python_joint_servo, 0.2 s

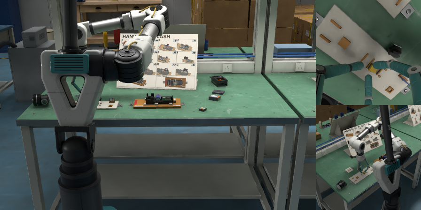R joints 123 17 -96 120 -73 86 -3, 346 29 850, 0 -8 -100, 25 -97 8, 22, tips 0 -17 199, 15 9 200, -15 9 199. Torso joints 178. Base. Camera -1201 -416 1398, 93 8 -35, 8 -100 -2
arm.servo_j([2.150, 0.298, -1.670, 2.102, -1.266, 1.497, -0.059])
arm.gripper.move(0.022)
arm.move_thumb(0.000, -0.017, 0.199)
arm.move_index(0.015, 0.009, 0.200)
arm.move_middle(-0.015, 0.009, 0.199)
torso.move(0.178)
base.move(0.000, 0.000, 0.000)

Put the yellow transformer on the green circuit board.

arm.servo_j([2.170, 0.268, -1.692, 2.118, -1.290, 1.488, -0.019])
arm.move_thumb(0.000, -0.016, 0.199)
arm.move_index(0.016, 0.009, 0.199)
arm.move_middle(-0.015, 0.009, 0.200)
